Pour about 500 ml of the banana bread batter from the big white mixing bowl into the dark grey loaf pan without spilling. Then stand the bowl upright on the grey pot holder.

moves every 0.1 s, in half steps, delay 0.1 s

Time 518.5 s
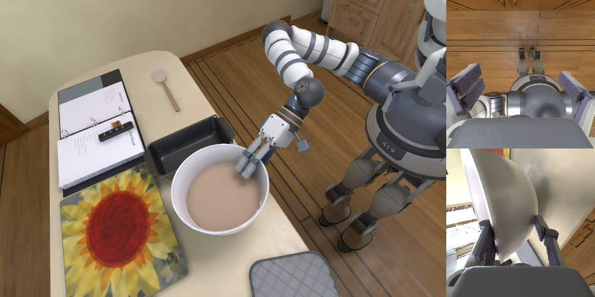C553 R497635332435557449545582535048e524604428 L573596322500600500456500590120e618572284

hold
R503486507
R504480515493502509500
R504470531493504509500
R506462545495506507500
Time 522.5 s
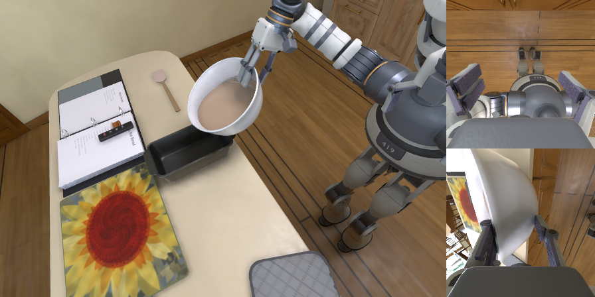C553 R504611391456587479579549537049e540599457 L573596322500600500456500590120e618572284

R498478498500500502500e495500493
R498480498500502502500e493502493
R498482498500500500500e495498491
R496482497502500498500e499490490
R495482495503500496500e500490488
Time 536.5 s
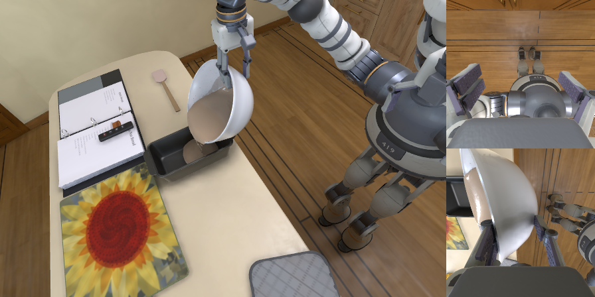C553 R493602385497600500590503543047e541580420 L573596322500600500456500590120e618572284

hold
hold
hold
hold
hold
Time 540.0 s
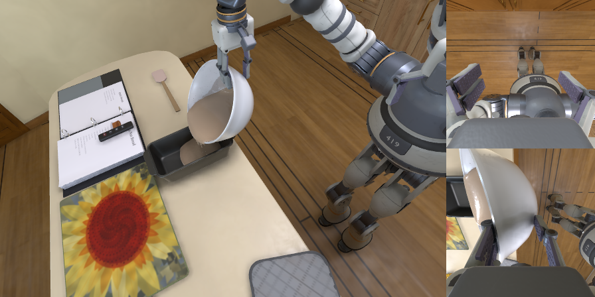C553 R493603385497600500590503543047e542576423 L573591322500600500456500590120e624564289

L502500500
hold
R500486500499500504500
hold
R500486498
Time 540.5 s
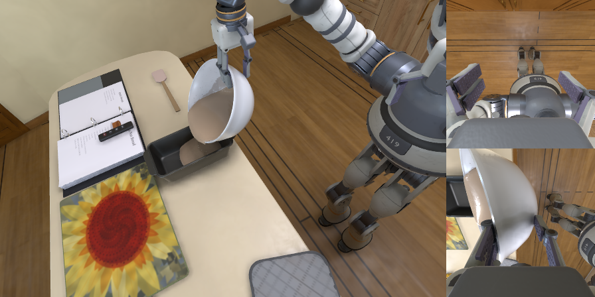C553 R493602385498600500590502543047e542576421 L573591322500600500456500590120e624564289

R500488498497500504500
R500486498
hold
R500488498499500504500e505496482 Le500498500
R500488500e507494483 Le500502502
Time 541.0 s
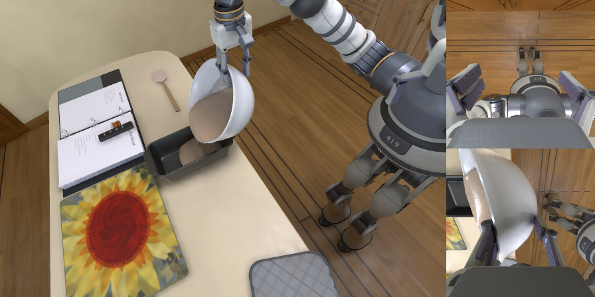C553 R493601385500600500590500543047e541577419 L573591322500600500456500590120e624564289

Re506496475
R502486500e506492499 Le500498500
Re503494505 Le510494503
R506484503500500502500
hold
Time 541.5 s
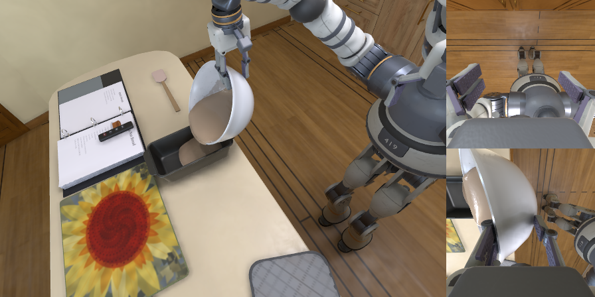C553 R493600385500600501590500543046e542576417 L573590322499600500456500590120e625563290

hold
R496492497
R502490498497500506500
hold
hold
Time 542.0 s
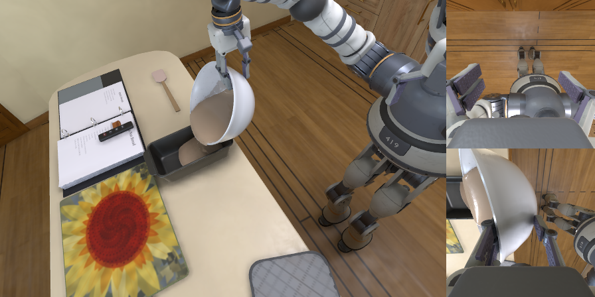C553 R493603385503600503590496543046e541577417 L573591322500600500456500590120e624564290

hold
hold
hold
hold
hold
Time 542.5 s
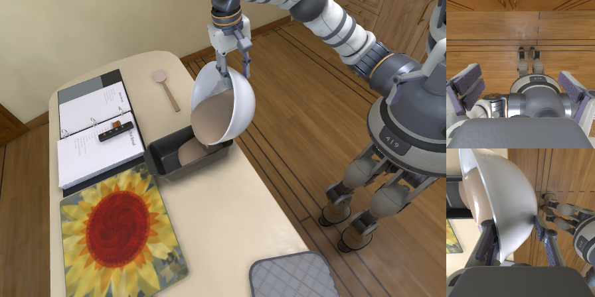C553 R493603385504600503590496543046e541577416 L573591322500600500456500590120e624564290

L502500500
hold
hold
hold
hold
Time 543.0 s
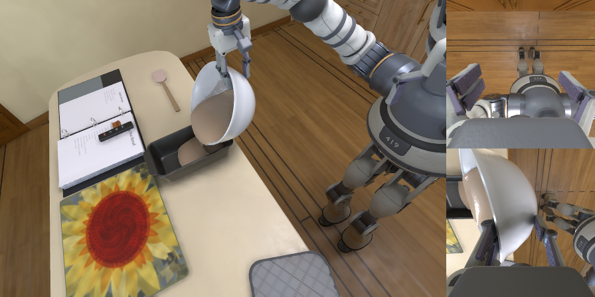C553 R493603385504600503590496543046e541577416 L573591322500600500456500590120e624564289

hold
hold
hold
hold
hold
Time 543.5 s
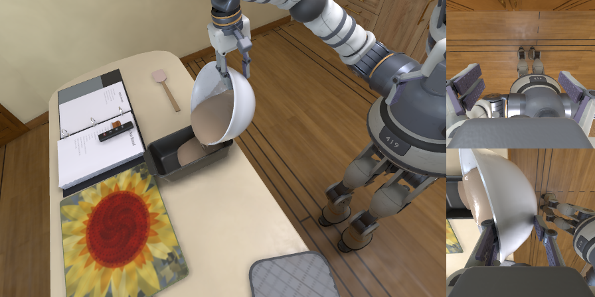C553 R493603385504600503590496543046e541577416 L573591322500600500456500590120e624564289

hold
hold
hold
hold
hold
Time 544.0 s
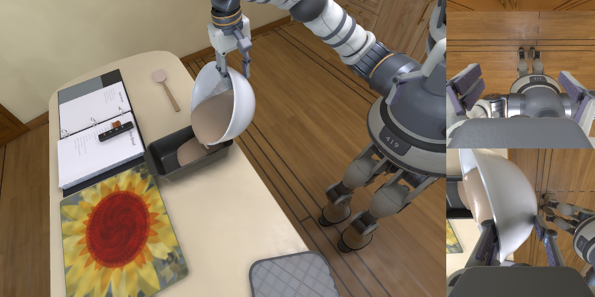C553 R493603385504600503590496543046e541577416 L573591322500600500456500590120e624564289

hold
hold
hold
hold
hold
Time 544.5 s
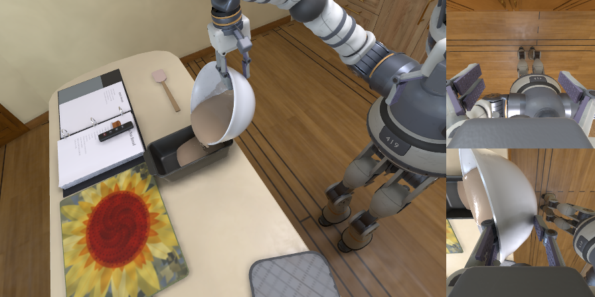C553 R493603385504600503590496543046e541577416 L573591322500600500456500590120e624564289

hold
hold
hold
hold
hold
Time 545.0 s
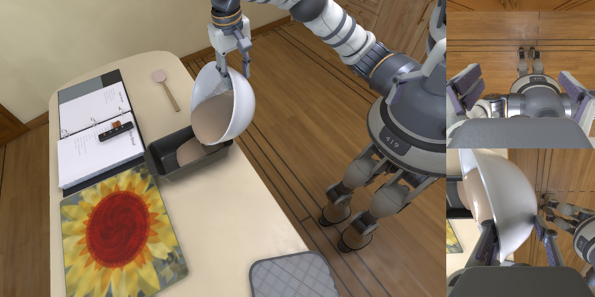C553 R493603385504600503590496543046e541577416 L573591322500600500456500590120e624564289

hold
hold
hold
hold
hold
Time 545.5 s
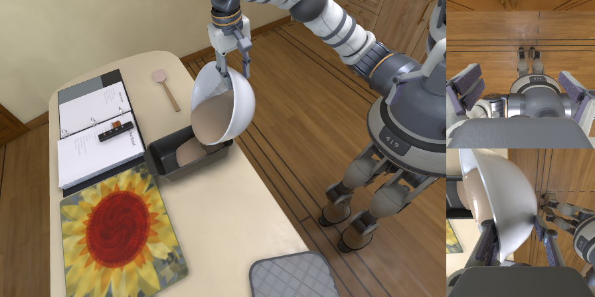C553 R493603385504600503590496543046e541577416 L573591322500600500456500590120e624564289

hold
hold
hold
hold
hold
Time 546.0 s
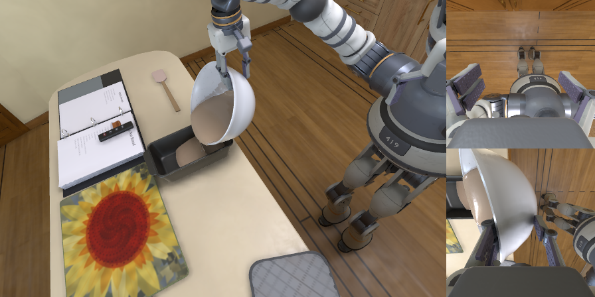C553 R493603385504600503590496543046e541577416 L573591322500600500456500590120e624564289

R502488500
R502484500e514486498
R504482501e517482496
R504482499499502506500
R504484501
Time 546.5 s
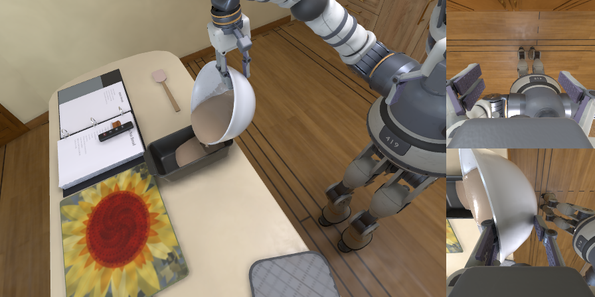C553 R493602385504600502590496543046e543576415 L573591322500600500456500590120e625564290

hold
R502488500
R504488501497500504500
hold
hold
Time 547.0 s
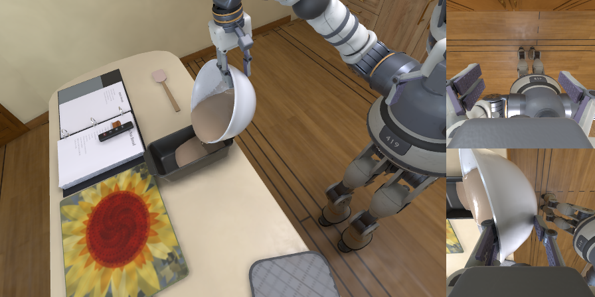C553 R494602385503600503590496542046e543575415 L573591322500600500456500590120e625564289

R502490500
R504490501
hold
R504488501
R502488500499500504500
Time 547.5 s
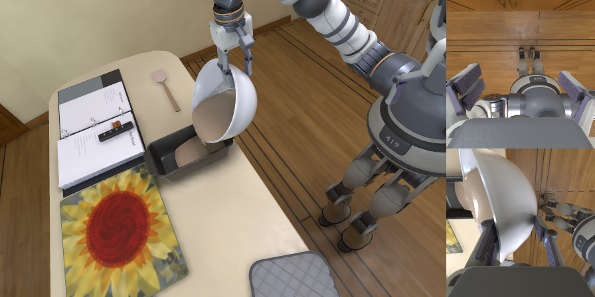C553 R494602386504600503590495543046e543575416 L573591322500600500456500590120e625564290

hold
R504490501
R504490501497500504500
hold
R502488500
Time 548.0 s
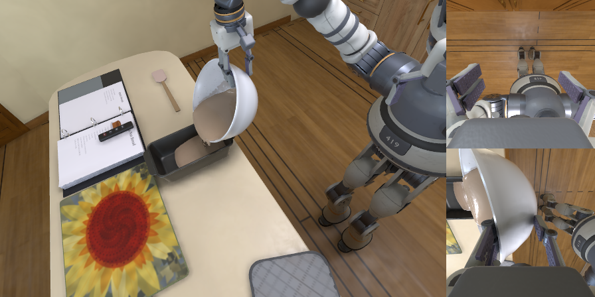C553 R495602386504600503590494543046e543575416 L573591322500600500456500590120e625564290

R504490501499500504500
Re510490499
hold
R502488500
hold
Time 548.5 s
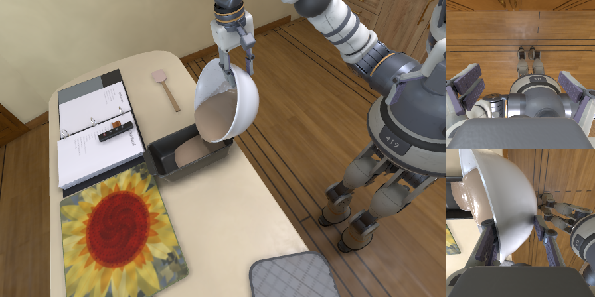C553 R495602386505600504590494542046e544574416 L573591322500600500456500590120e624564289

R504488501497500504500
R504490501
R504490501
hold
R504488501499500504500
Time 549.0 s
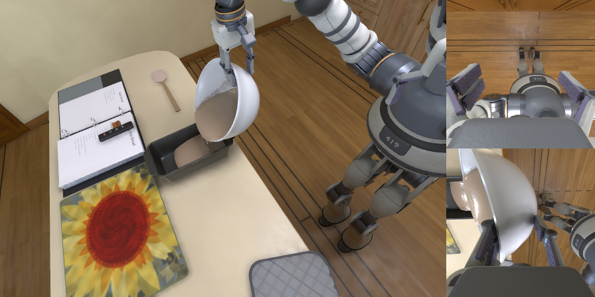C553 R496601386505600504590494542046e544574417 L573591322500600500456500590120e624564290

hold
R504490501
hold
R504490501497500504500
hold
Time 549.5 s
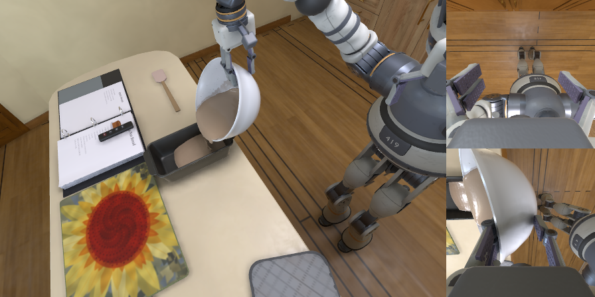C553 R496601387506600504590493542046e544574417 L573591322500600500456500590120e624564289

R504488501
hold
hold
R502490500
R504490501500500502500
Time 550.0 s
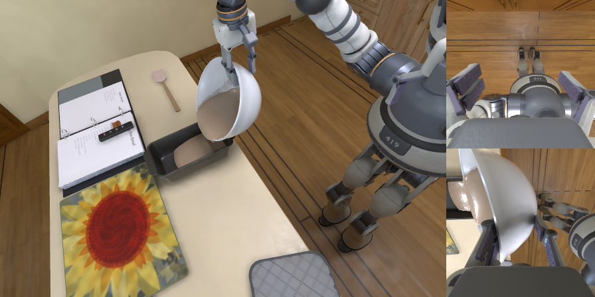C553 R497601387506600504590493542046e545574417 L573591322500600500456500590120e624564289

hold
R504490501
hold
hold
hold
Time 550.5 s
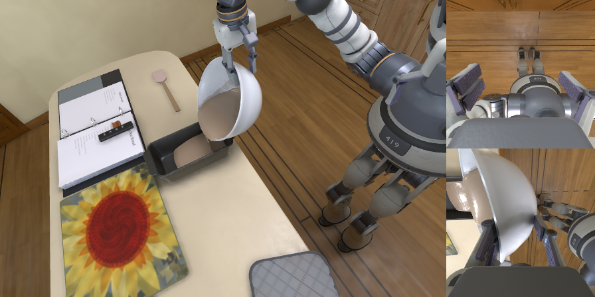C553 R497601387507600505590492542046e545574417 L573591322500600500456500590120e624564289

hold
hold
hold
hold
hold
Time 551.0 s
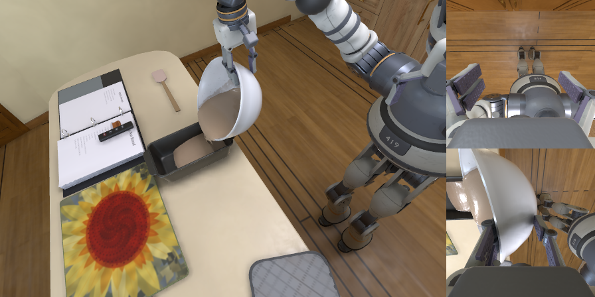C553 R497601387507600505590492542046e545574417 L573591322500600500456500590120e624564290

hold
hold
hold
hold
hold
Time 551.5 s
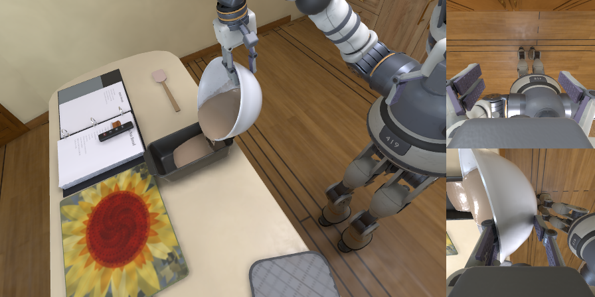C553 R497601387507600505590492542046e545574417 L573591322500600500456500590120e624564290

hold
hold
hold
hold
hold
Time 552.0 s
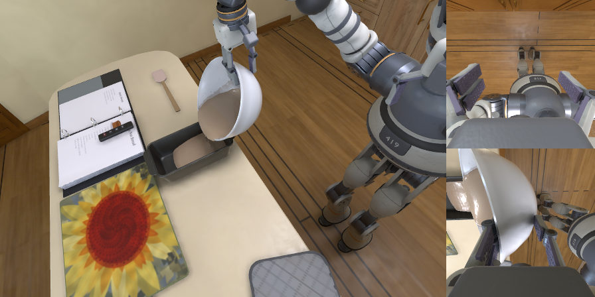C553 R497601387507600505590492542046e545574417 L573591322500600500456500590120e624564289

hold
hold
hold
hold
hold
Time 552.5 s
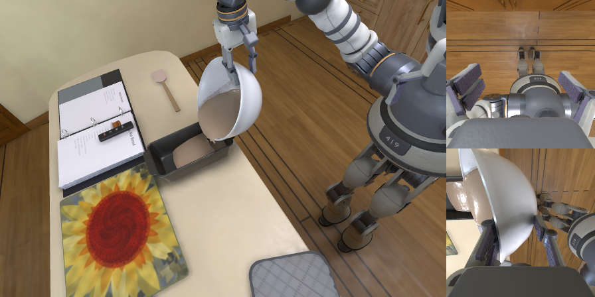C553 R497601387507600505590492542046e545574417 L573591322500600500456500590120e624564289

hold
hold
hold
hold
hold
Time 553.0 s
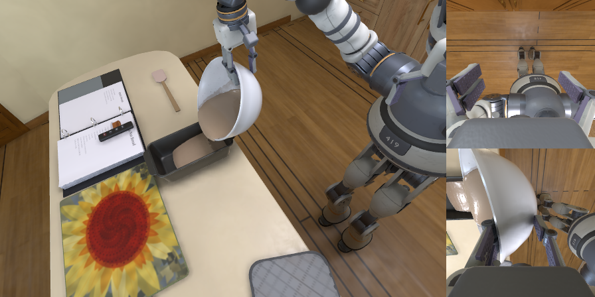C553 R497601387507600505590492542046e545574417 L573591322500600500456500590120e624564289

hold
hold
hold
Re510490499
R502490500
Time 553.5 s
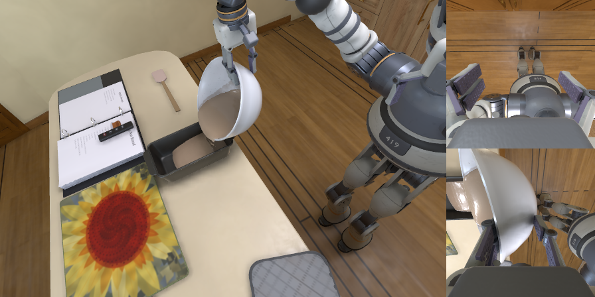C553 R497601387507600505590492542046e545574417 L573591322500600500456500590120e624564289

R502488500
hold
R502490500
hold
hold
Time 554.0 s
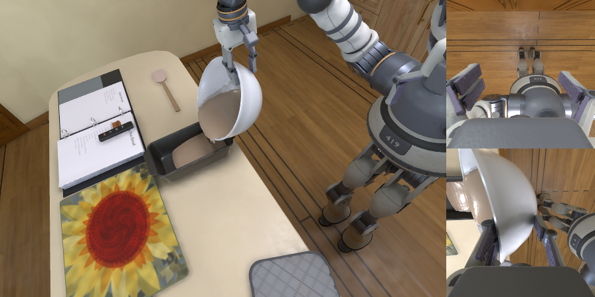C553 R497601387507600505590492542046e545573417 L573591322500600500456500590120e625564289

hold
R502490498
hold
hold
R502490500498500502500
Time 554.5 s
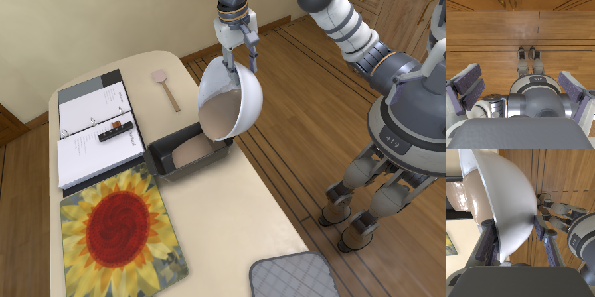C553 R498601387507600505590492542046e546573417 L573591322500600500456500590120e625564289

R502490500
R502490500
hold
R504488501
hold
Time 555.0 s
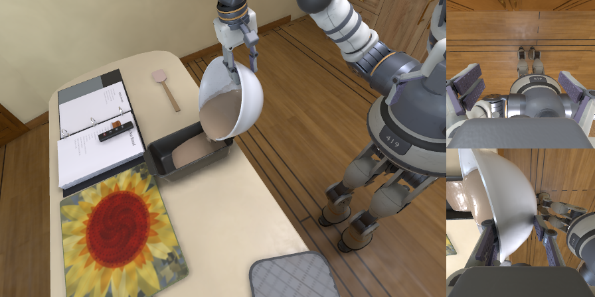C553 R498601387508600505590491542046e545573417 L573591322500600500456500590120e625564289

Re510492497
R502490500499500504500
R502490500
hold
hold
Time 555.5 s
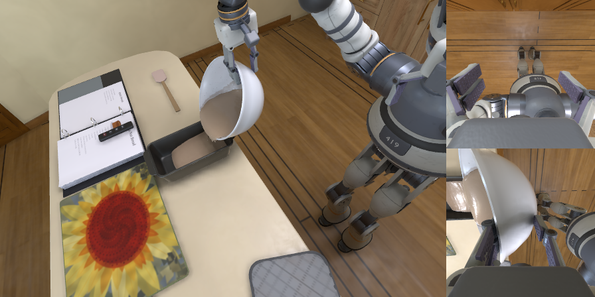C553 R498601388508600505590491542046e546572416 L573591322500600500456500590120e625564290

R502490500
hold
R504490501
hold
R502490500498500502500
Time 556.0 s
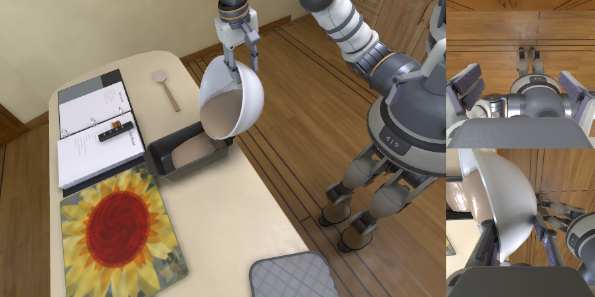C553 R499601388508600505590491542046e547572417 L573591322500600500456500590120e624564289

R502490500
hold
hold
R502490500499500504500
R502490500
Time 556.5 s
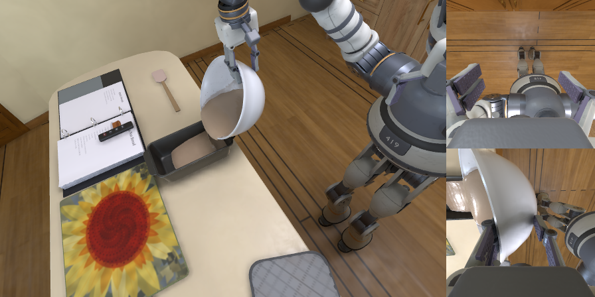C553 R499601388509599505590490542046e546572417 L573591322500600500456500590120e624564289

hold
hold
hold
R502490500
hold
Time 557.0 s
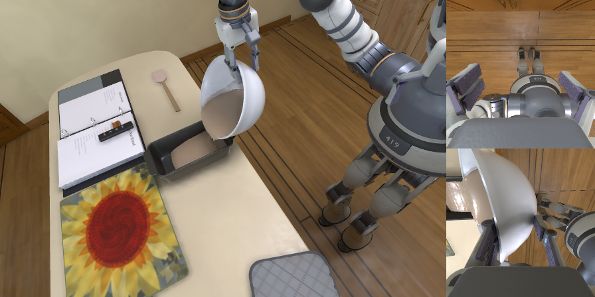C553 R499601388509599506590490542046e547572417 L573591322500600500456500590120e624564289

hold
hold
R502490498
hold
R504490501
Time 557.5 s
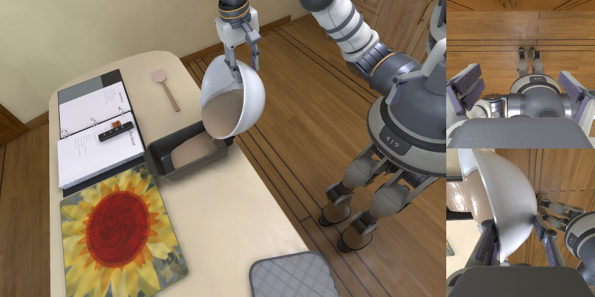C553 R499601388509599506590490542046e547572417 L573591322500600500456500590120e624564289

hold
hold
hold
R500492498
hold
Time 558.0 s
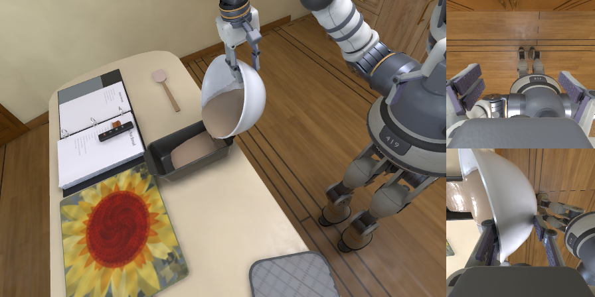C553 R500601388509599506590490542046e547572417 L573591322500600500456500590120e624564289

hold
hold
hold
hold
hold
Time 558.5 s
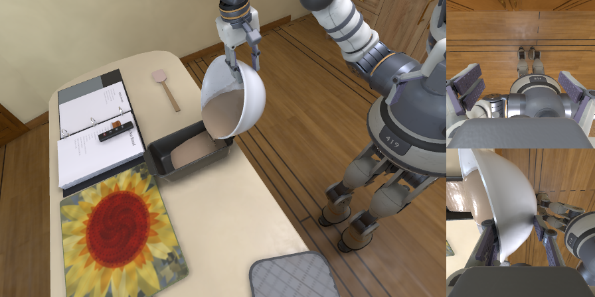C553 R499601388509599506590490542046e547572417 L573591322500600500456500590120e624564289

hold
hold
hold
hold
hold
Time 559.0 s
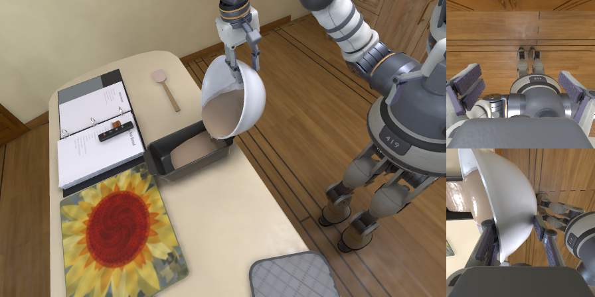C553 R499601388509599506590490542046e547572417 L573591322500600500456500590120e624564289

hold
hold
hold
hold
hold
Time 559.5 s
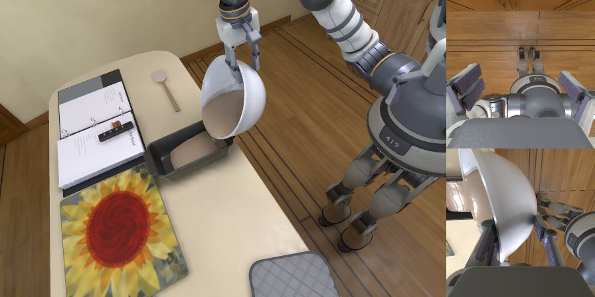C553 R499601388509599506590490542046e547572417 L573591322500600500456500590120e624564289

hold
hold
hold
hold
hold
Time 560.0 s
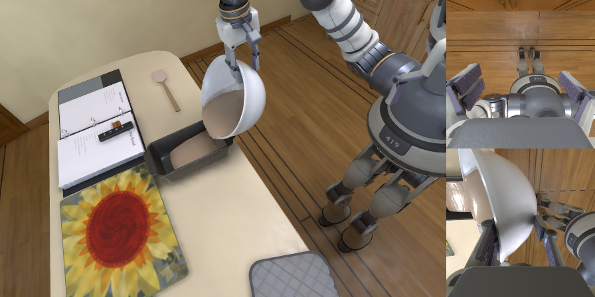C553 R499601388509599506590490542046e547572417 L573591322500600500456500590120e624564289

hold
hold
hold
hold
hold
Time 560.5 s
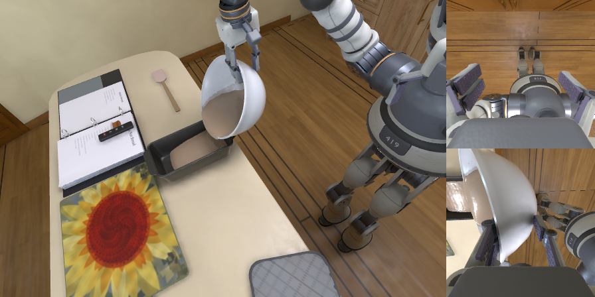C553 R499601388509599506590490542046e547572417 L573591322500600500456500590120e624564289

hold
hold
hold
hold
hold
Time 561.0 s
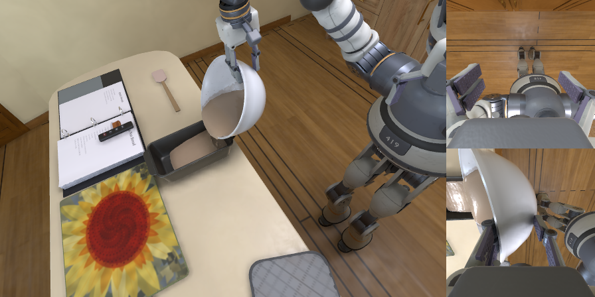C553 R499601388509599506590490542046e547572417 L573591322500600500456500590120e624564289

hold
hold
hold
hold
hold
